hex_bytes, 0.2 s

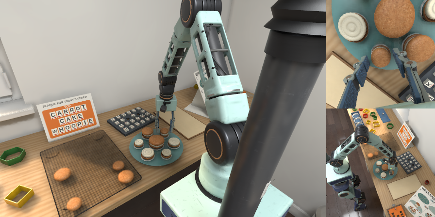R 25 587 802, -1 100 1, -99 -1 -11, 56. Base. Camera 647, 2 50 86, 100 -3 0

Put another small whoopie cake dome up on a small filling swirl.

8008007CD800800800973800800800
